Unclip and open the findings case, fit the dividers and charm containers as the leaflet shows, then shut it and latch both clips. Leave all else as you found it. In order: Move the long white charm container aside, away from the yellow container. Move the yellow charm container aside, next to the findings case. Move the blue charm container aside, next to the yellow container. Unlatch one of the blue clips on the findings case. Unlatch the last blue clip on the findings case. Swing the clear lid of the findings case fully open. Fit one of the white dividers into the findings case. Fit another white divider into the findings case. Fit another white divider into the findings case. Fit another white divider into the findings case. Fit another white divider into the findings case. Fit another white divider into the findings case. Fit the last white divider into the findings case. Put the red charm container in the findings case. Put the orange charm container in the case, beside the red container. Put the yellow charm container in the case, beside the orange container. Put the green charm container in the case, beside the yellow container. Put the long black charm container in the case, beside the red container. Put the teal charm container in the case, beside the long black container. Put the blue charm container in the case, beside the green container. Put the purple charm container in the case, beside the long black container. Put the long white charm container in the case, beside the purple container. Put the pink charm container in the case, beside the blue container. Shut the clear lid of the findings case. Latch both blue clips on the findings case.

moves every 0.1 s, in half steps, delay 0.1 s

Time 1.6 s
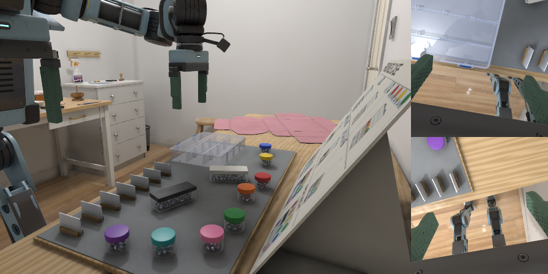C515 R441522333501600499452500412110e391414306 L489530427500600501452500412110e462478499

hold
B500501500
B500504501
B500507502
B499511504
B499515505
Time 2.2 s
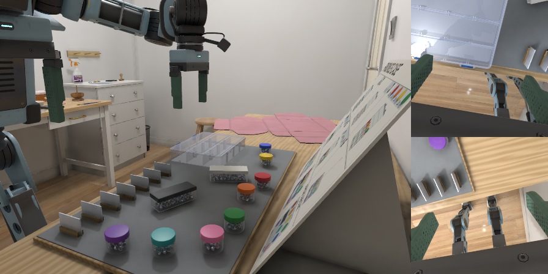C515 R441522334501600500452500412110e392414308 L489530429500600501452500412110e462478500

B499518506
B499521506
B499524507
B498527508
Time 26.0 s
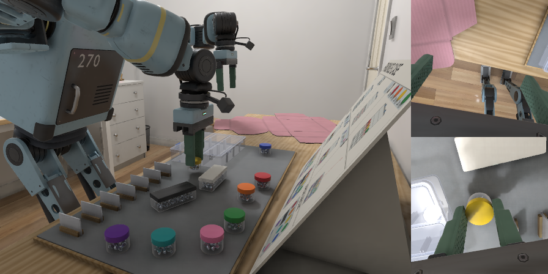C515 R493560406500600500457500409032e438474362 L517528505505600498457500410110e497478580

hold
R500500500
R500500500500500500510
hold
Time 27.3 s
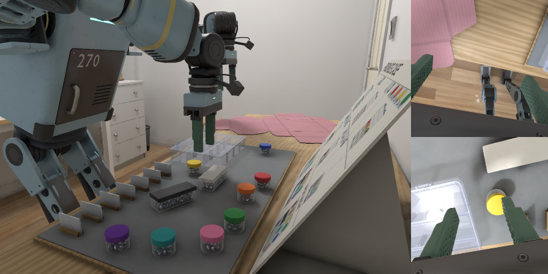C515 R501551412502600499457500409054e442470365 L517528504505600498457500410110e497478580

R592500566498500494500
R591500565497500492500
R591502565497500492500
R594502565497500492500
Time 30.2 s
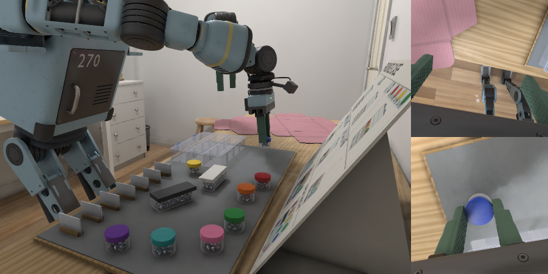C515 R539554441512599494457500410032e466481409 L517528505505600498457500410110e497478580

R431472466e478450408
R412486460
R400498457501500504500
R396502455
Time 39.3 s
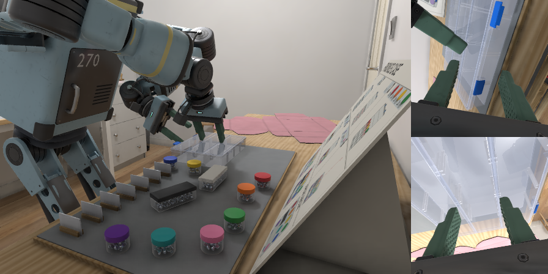C515 R505555443523586545410501544050e442481365 L484557455578550462455587523050e496490512

hold
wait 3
L503502498
L506502498
hold
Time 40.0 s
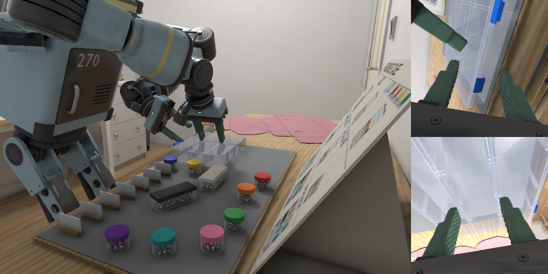C515 R505555443523586545410501544050e442481365 L484557455578550462455587523050e496490513

hold
hold
L515504507
L528508514
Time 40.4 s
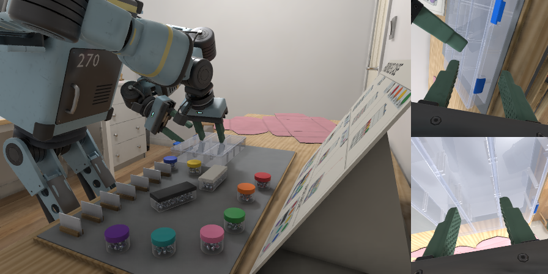C515 R505555443523586545410501544050e442481365 L485557455578550462455587523050e496490513

L540510518498500501500
L546510516
L539508506e510486520
L526504498e505488506
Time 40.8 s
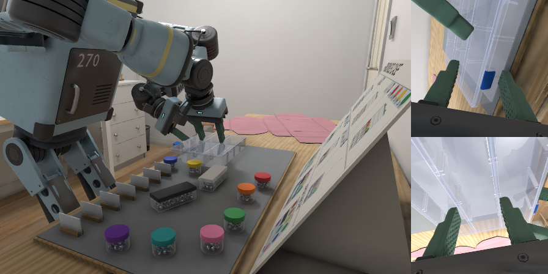C515 R505555443523586545410501544050e442481365 L493559459578550462455587522050e499488519

L514500495
hold
L509496496
L509492496
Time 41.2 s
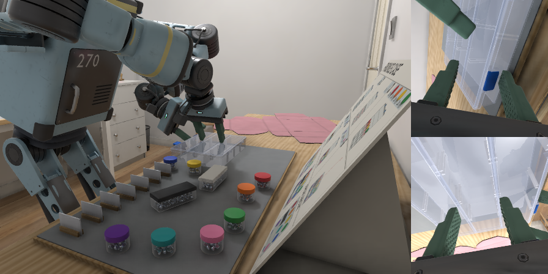C515 R505555443523586545410501544050e442482365 L494559459577551462454586522051e499486520

L510490497
L509490499
L508492497
L508492497
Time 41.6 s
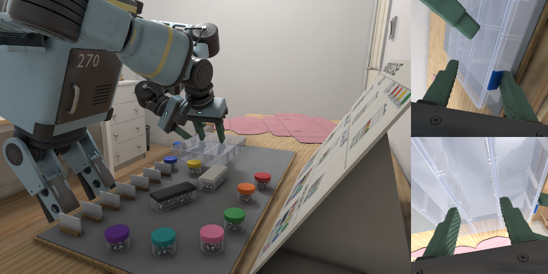C515 R505555443523586545410501544050e442482365 L494557459577551462454586522052e500485521

L506492498
L502492499
L498490501
L496490501
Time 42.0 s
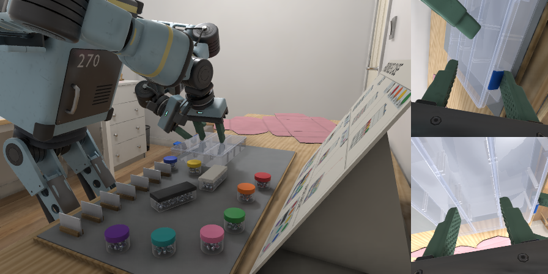C515 R505555443523586545410501544050e442481365 L494557459577551462454586522053e500485521

L494488502
L494490502
L494490502
L498492501
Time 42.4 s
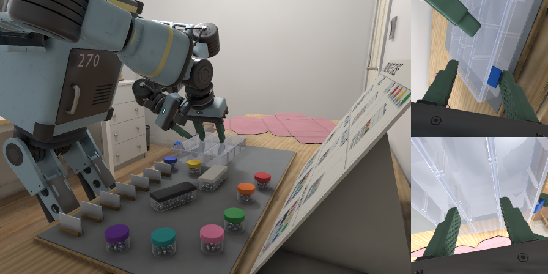C515 R505555443523586545410501544050e442481365 L491555460578551462455586522051e500485521

L500496500
hold
hold
hold
L502502499
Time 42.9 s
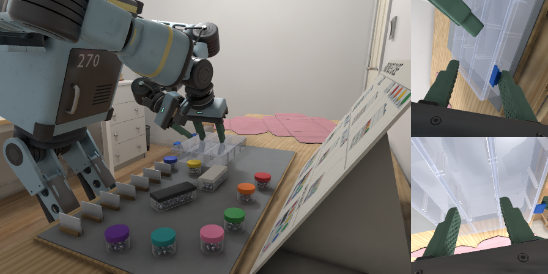C515 R505555443523586545410501544050e442481365 L491554460578550462455587522050e500485521

R494524499 L502504499
R494506499 L500512500
R494486495498498501500 L498518501e497508492
R493470470510496493500 L506512498
R493462443520494483500 L514504492
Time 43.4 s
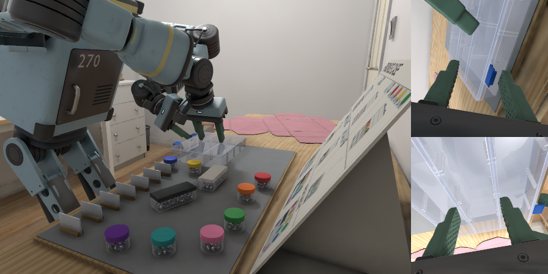C515 R504553442522586546410501543050e439481362 L491557460578550462455587522050e499486520

R489472424526492481500 L513502493
R491478420528492477500 L505500496
R491482420528492477500 L502486499
R491482420528492477500 L500470500
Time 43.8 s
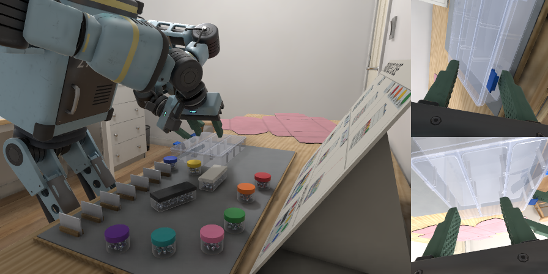C515 R503548428530574560408505539050e424486353 L493557459578550462455587522050e500485520

R491482425526492478500 L500452500
R491484433523492481500 L504438499e505452511
R494490450517494485500 L515426494e506438515
R497494468510496490500 L526420488e505434521
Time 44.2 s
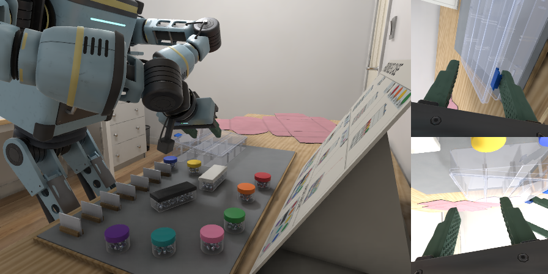C515 R500544412536556574407512536050e409494348 L494547459578550462455587522050e501479522

R499500486505498496500 L535420484e503434525
L542426480
L548436475
R498502501 L551446475
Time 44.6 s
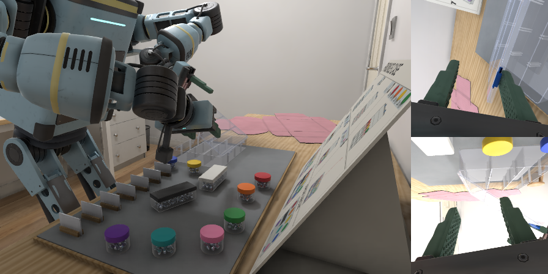C515 R500543407537551578407515535050e406495347 L501530456578550462455587522050e502465527

L542462480
L528478487
L513492493
L506498498
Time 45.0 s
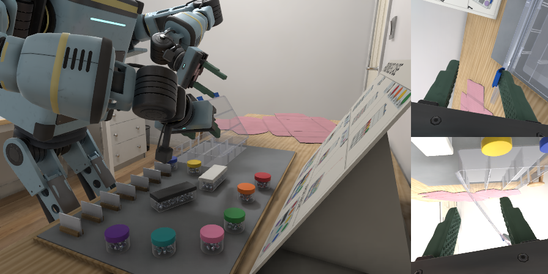C515 R500543407537551578407515535050e406495347 L510521451578550462455587522050e501459531

hold
hold
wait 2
L498502501
L497502502
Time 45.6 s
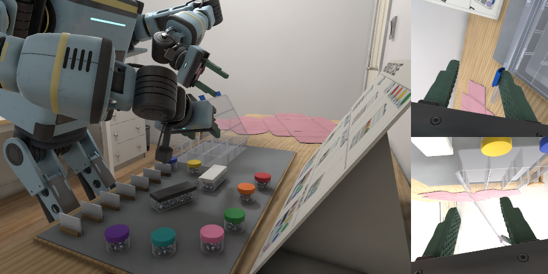C515 R500543407537551578407515535050e406495347 L510521451578550462455587522050e501459532

hold
hold
hold
R510500517502500499500
R522498534
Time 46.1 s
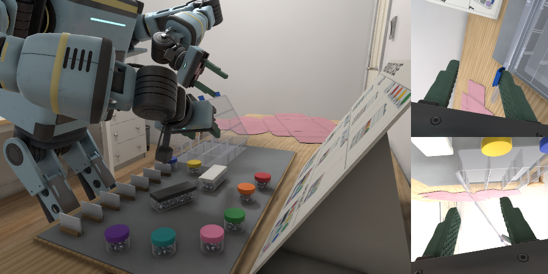C515 R500543407537551578407515535050e407496348 L510521451578550462455587522050e501459532

R524498540502500499500
R521498532503502500490e523498508 L500502500500498503500
R516494515504504505500 L494506502500498507500
R516488498507508513488 L489510505499496516500
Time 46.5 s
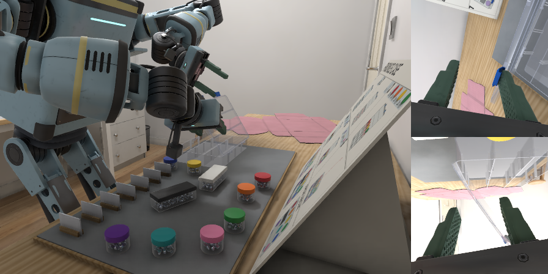C515 R504543415537550578407514535042e412496349 L510522451578550462454586522050e501459531

R517488493510514520500 L489514513498490524500e502502513
R523488494512518526493 L491516519497486530500
R524492495513518528500 L499512523495482531500
R522494496514518529500 L506508525494480529500
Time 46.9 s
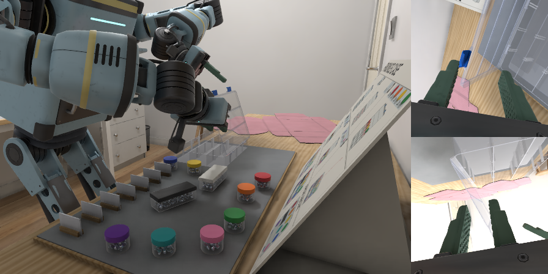C515 R509540414538550578411497546023e416494350 L507525454570564467438577516050e502460536

R522498496514518529500 L509504526493478527500
R524498492514518529500 L509502526493476527500
R524500492515518528500 L509502526494476529500
R525504490513518528504 L510502525493478527500
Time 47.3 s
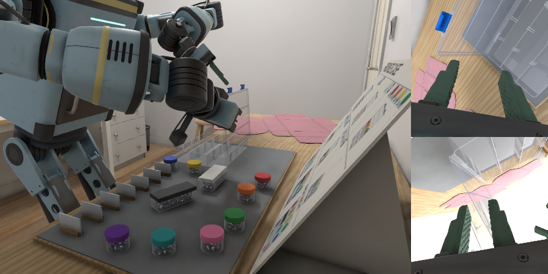C515 R514539413537550578421472555023e420493352 L509525460560576475422562500050e503462543

R525508490513520528500 L510502527493476527500
R523508491513520528525 L509504530494474526500e501502532
R519508496513518528500 L508504531495474524500e499500530
R518506502514518529500 L509502533495474524540
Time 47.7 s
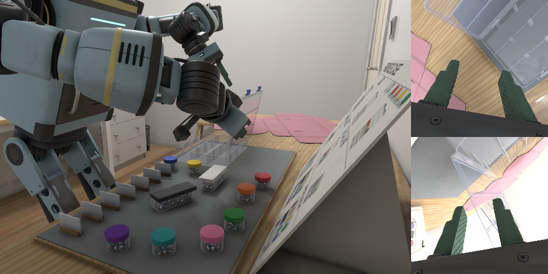C515 R518540411538550578435454561041e423493354 L511526465550585480413547484050e503463548

R516504505514518529500 L510502537494472522500
R516504508514518529512 L508506539494470522500
R515504504513520528500 L508506541495470521500
R514504502513518528513 L507504544497470520500
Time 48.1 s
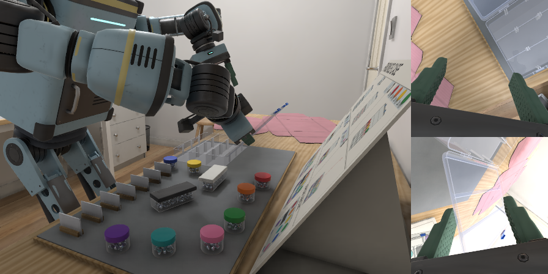C515 R522541412537550578459433562065e428493357 L513527474537592486413529461090e503466558

R516504501514518527500 L507506547498470518500
R516506501514518527523e518492512 L506506545497468517500
R517510500513518528500 L506506545499468516500
R518508497513518528519 L508506549499468516500
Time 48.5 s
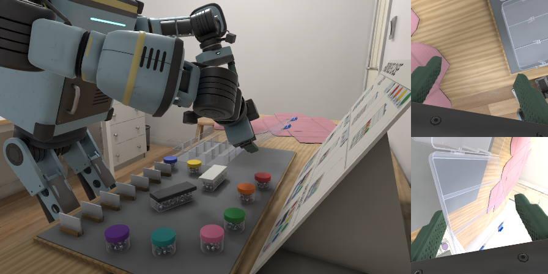C515 R525543412538549578482421559099e432491359 L514528484527596492421517441090e501467565

R513516498513516528500 L506508550499468516500
R513516498513516525500 L505506548497468517500e490502537
R513516498511516522500 L507506547497468517500e489500535
R511516495510514520500 L507506547499468516500
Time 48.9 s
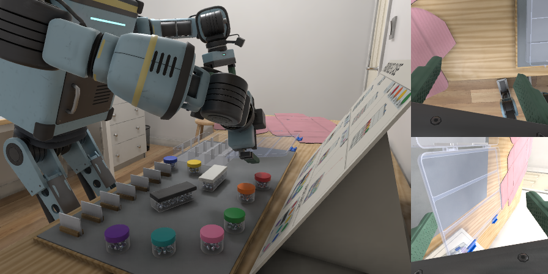C515 R528545412537549579503415552110e435492361 L515529493518598496433509426090e500468571

R508514494507510517500 L504504544499470516500
R503520493506508515500 L504506539499474516500
R499514488504506509500 L504504529498480511500
R494508482502504506500 L502502520500486507500
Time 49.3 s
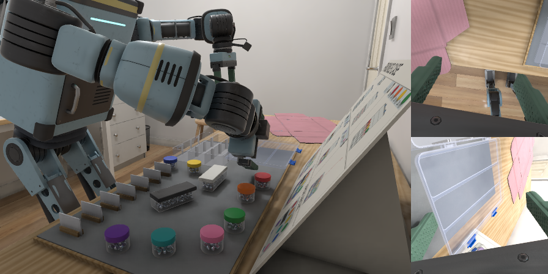C515 R530549410537549578520413545110e437494364 L517530503507600497452501412090e497470580

R487492468
R480478455 L501500502
R480474455
R484480467 L500500500
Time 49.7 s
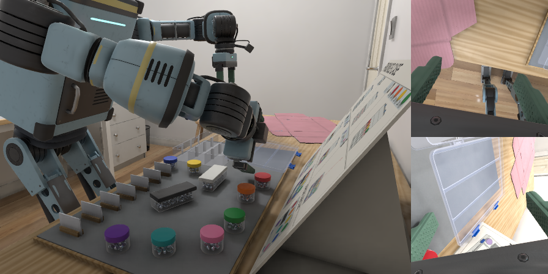C515 R527548404538550578522413545110e434493361 L517530505504600498456500410090e497470580

R491490484
hold
hold
hold
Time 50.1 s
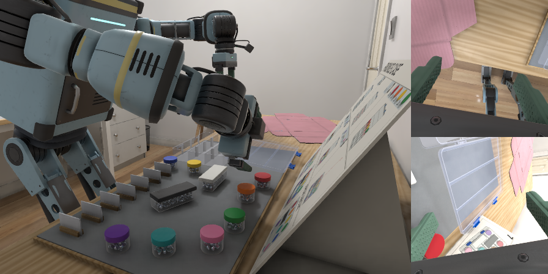C515 R525545400537550578522413545110e432491359 L517530505505600498456500410090e497470580

hold
hold
hold
L500498500
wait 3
R493500500493492493460
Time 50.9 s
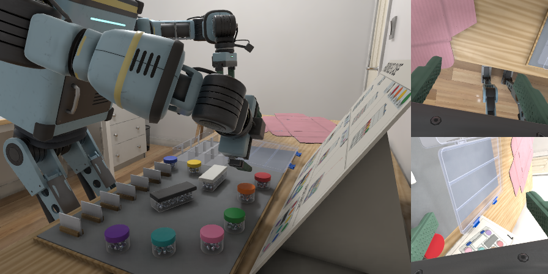C515 R525545400537550578522413545110e432491359 L517530505505600498456500410090e497470580

R484502502483482483460
R472502503474472474460
R465504503467464467460
R462504503463458465460
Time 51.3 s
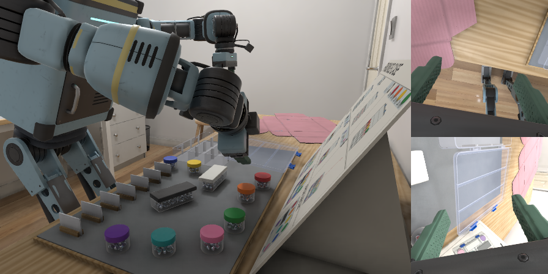C515 R521545400533556576502419559071e430490357 L517530505505600498456500410090e497470580

R464504501463456465463
R465502503464456467500e486474488
R464504501465454469500e487474489
R465502503468454469500e485478489
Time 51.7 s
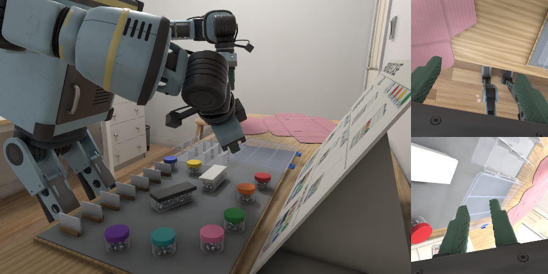C515 R513546401525570567457446573026e426484354 L517530505505600498456500410090e497470580

R464504501466452470500
R464504501466452470500
R465502503467450472500
R462504503470450475500
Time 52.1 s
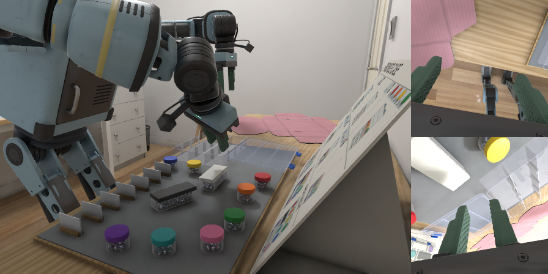C515 R506547401521579557427474563026e423481352 L517530505505600498456500410090e497470580

R465502503471448477500
R464504501472446478500
R467504502472444481500e496480498
R465504503473444483500
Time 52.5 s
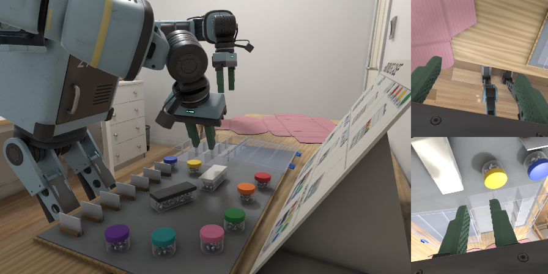C515 R498548401515588546405499533026e420478350 L517530505505600498456500410090e497470580

R465504503474442484500
R462506503475442489500
R464502501477442492500
R465502503480442492500
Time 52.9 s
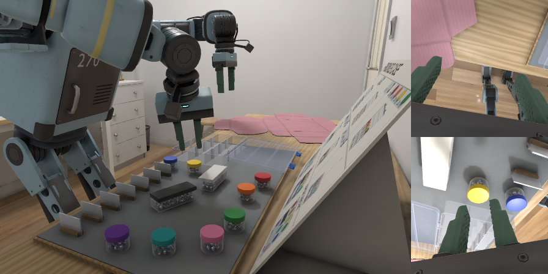C515 R490549402507595531402513483026e420475350 L517530505505600498456500410090e497470580

R467504502481442494500e508486504
R467504502479442495500
R467502502480442497500
R467504502480442497500
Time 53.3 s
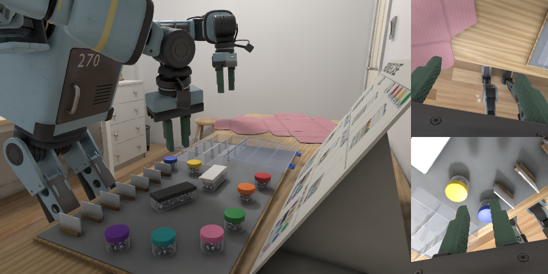C515 R484549402501598519416511447026e421473351 L517530505505600498456500410090e497470580

R468506501480442497500
R471510501482446496500e508490504
R476516500484452495500e508492504
R483520500489464495500
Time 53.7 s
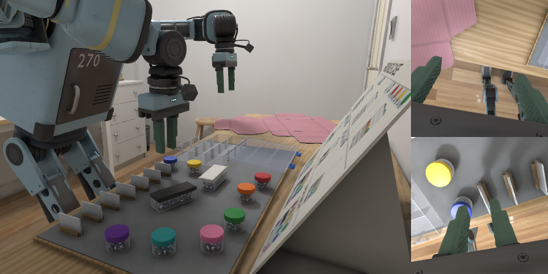C515 R477552402499600503449503414026e423471351 L517530505505600498456500410090e497470580

R490520500493480497500
R496514501497492500500
hold
hold
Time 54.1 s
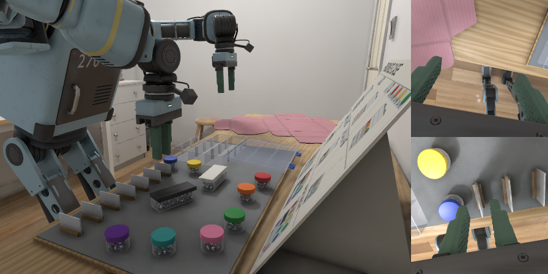C515 R475554402500600500457500409026e423472352 L517530505505600498456500410090e497470580

hold
R500516500500502500494
R502530499500502500488
R500534500500502500500
R500526500
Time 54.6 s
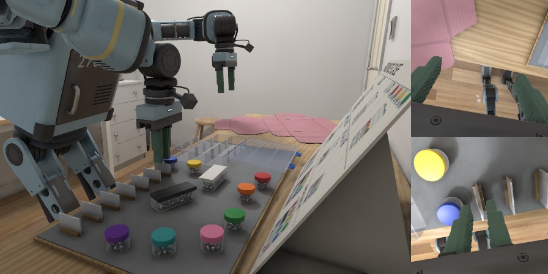C515 R475558402500600500457500410014e424473352 L517530505505600498456500410090e497470580

hold
R500504500
hold
R500500500500500500486
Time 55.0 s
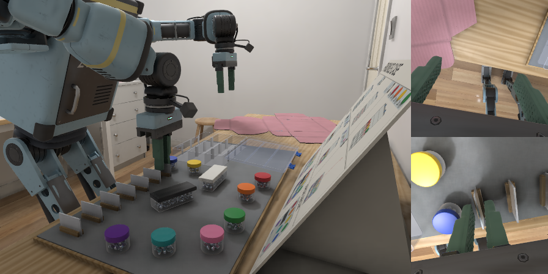C515 R475561402500600500456501410014e425475352 L517530505505600498456500410090e497470580

hold
hold
hold
hold
hold
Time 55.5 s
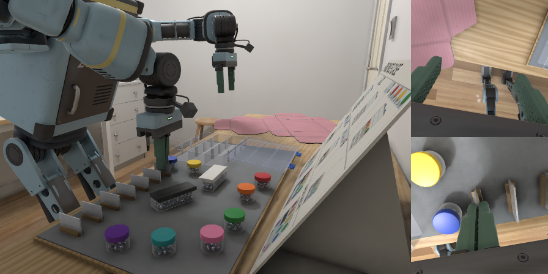C515 R475561402500600500456501410001e425475352 L517530505505600498456500410090e497470580

R502478499
R504456502
R516436515
R531434532e528462519
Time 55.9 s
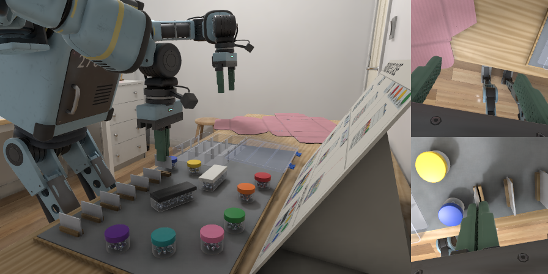C515 R476555403500600501456501410001e424473352 L517530505505600498456500410090e497470580

R553456553
R570486566498500501500
R576502574
R575500574
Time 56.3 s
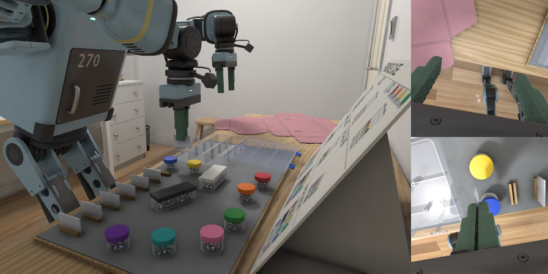C515 R488547415500600500456500410001e435468359 L517530505505600498456500410090e497470580

R575498577
R574500575
R575500574e561508582
R576500574e555506586
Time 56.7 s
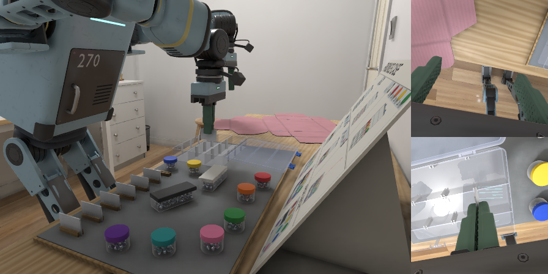C515 R506547433499600500456500410001e454471380 L517530505505600498456500410090e497470580

R572502569
R562506562500498497500
R542516541
R522520521
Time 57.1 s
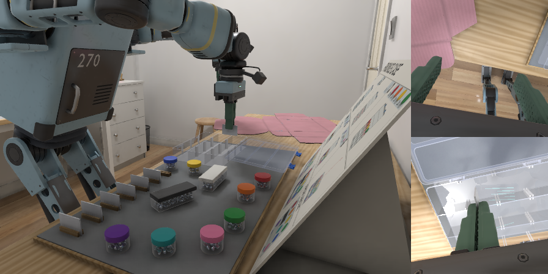C515 R518548445499600500457500410001e461474393 L517530505505600498456500410090e497470580

R510514507
hold
hold
hold
R502506506499502498500
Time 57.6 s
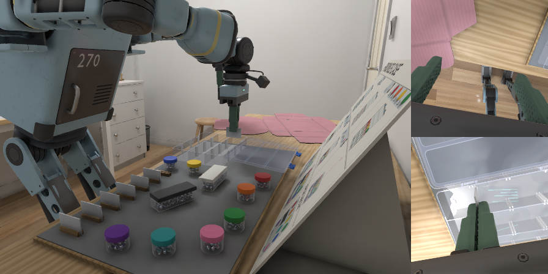C515 R520551447500600501457501410001e463476398 L517530505505600498456500410090e497470580

R505510511498504497500
R504510509
R501508502
R499510498
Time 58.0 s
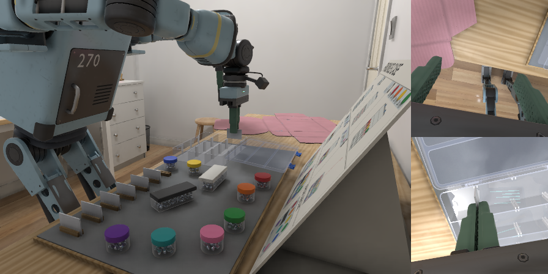C515 R520552449502600500455500411001e463477399 L517530505505600498456500410090e497470580

R499510498
R500508500
hold
R500500500
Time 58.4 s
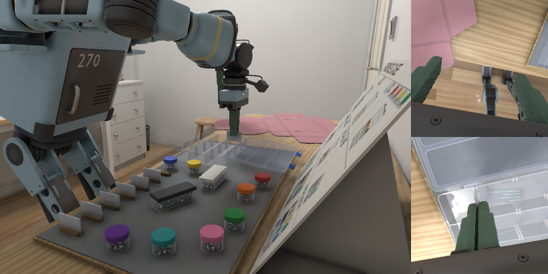C515 R520554448502600500455500411001e463478399 L517530505505600498456500410090e497470580

hold
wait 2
R500512500
R500524500
R500530500
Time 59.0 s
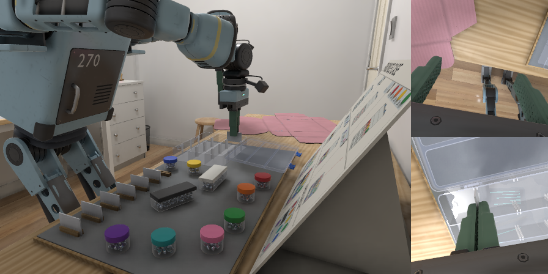C515 R520555448502600500455500411001e463478400 L517530505505600498456500410090e497470580

R500526500
R500520500
R500516500500500500515
hold
